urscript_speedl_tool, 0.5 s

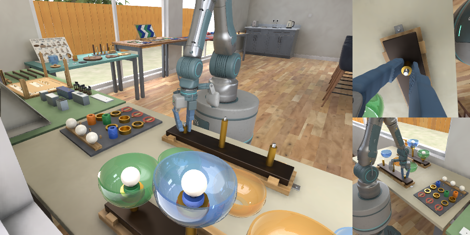R 50 420 759, 0 100 0, 94 0 35, 19. Base. Camera 484, 0 44 90, 100 -1 0

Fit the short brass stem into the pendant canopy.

speedl(in_tool([0.001, 0.000, 0.000, 0.01, 0.00, 0.00]), a=5)
rq_move(74)
set_base([0.000, 0.000, 0.000])
